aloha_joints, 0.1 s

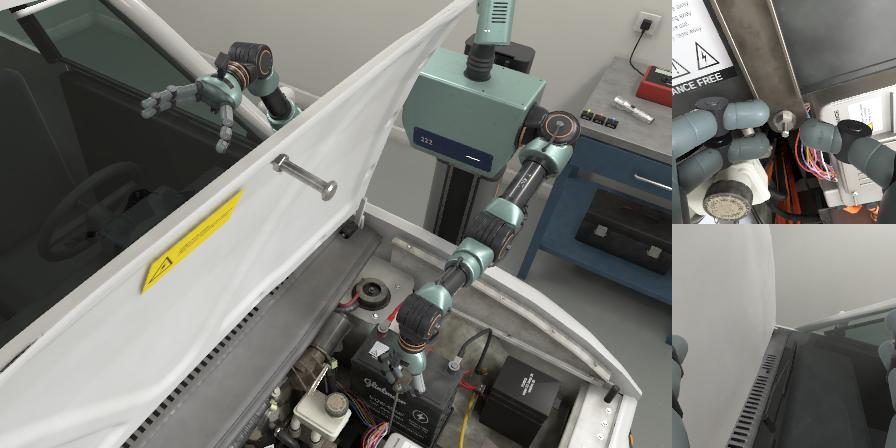R joints 79 10 72 21 -66 67, 797 -277 1474, 98 16 -7, 18 -95 26, 126, tips 0 -75 146, 12 74 147, -12 74 147. L joints 61 -6 39 -3 -95 -106, 699 174 913, 7 -1 -100, 36 93 2, 17, tips 0 18 130, 12 -17 130, -12 -16 131. Torso joints 709. Camera 1394 377 2059, -63 -36 -69, -53 84 5
[1.057, -0.105, 0.672, -0.049, -1.653, -1.852, 0.14, 0.000, 0.018, 0.130, 0.012, -0.017, 0.130, -0.012, -0.016, 0.131, 1.385, 0.174, 1.260, 0.369, -1.160, 1.163, 1.00, 0.000, -0.075, 0.146, 0.012, 0.074, 0.147, -0.012, 0.074, 0.147, 0.709]

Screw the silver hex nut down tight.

[1.048, -0.107, 0.689, -0.052, -1.660, -1.362, 0.14, 0.000, 0.018, 0.130, 0.012, -0.016, 0.130, -0.012, -0.016, 0.131, 1.384, 0.175, 1.262, 0.369, -1.161, 1.163, 1.00, 0.000, -0.075, 0.146, 0.012, 0.074, 0.147, -0.012, 0.074, 0.147, 0.709]
